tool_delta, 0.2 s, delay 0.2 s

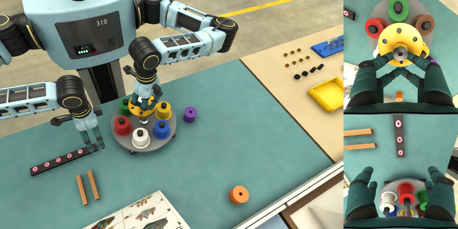R -231 652 329, 0 100 0, -38 0 92, 112, tips 19 -64 131, 19 64 131, -19 64 131, -19 -63 132. L -43 587 412, 0 100 0, 61 0 79, 20, tips 18 17 130, 19 -19 130, -19 -5 126, -19 5 126. Base. Camera 783, 6 84 53, 100 -7 0

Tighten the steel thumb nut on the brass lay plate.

R506502503500500494497t500504500i500496500m500496500r500503500 L506500500500500501485t500485494i500524489m500511494r500489494 B500500500
